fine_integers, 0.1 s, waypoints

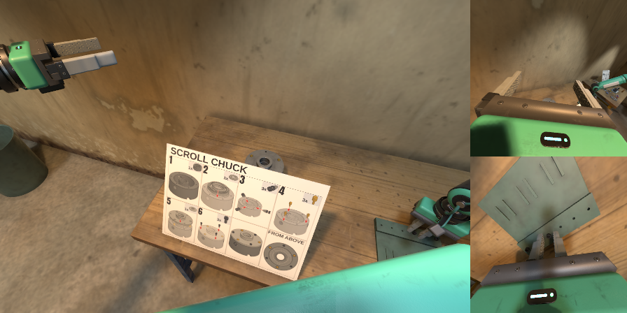R 276 -607 33, 0 0 -100, 82 58 0, 20. L 577 148 508, 43 -90 -7, -89 -44 14, 110. Base. Camera 130 -16 691, 63 -12 -76, -19 -98 0
27589,-60717,3282,-14443,-27882,-50,2014,57684,14828,50820,16331,-8723,13929,11000,0,0,0

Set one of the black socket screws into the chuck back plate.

27583,-60634,3131,-14490,-27847,-64,14,57712,14947,50791,16315,-8722,13944,11000,-15,-30,-2
